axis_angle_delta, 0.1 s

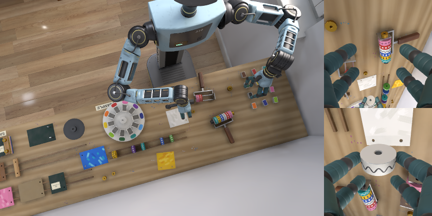R 444 -93 117, 30 14 -95, -95 11 -28, 41, tips 19 -28 132, 19 29 131, -19 26 131, -19 -26 131. L 443 259 201, 33 -26 -91, 94 1 34, 54, tips 19 35 131, 19 -35 131, -19 -35 131, -19 35 131. Base. Camera 515 -253 1164, -12 4 -99, 27 96 0

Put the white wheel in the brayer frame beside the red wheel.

right position: -2.4 7.2 -0.1; rotation: 0.08 0.47 -0.88 1.1; gripper: 2.5; thumb: 0.0 0.2 0.0; index: 0.0 -0.3 -0.1; middle: 0.0 0.0 0.0; ring: 0.0 0.0 0.0
left position: 0.0 0.0 0.0; rotation: -0.92 -0.01 -0.39 0.1; gripper: 5.4; thumb: 0.0 0.1 0.0; index: 0.0 0.0 0.0; middle: 0.0 0.0 0.0; ring: 0.0 0.1 0.0
base: 0.0 0.0 0.0
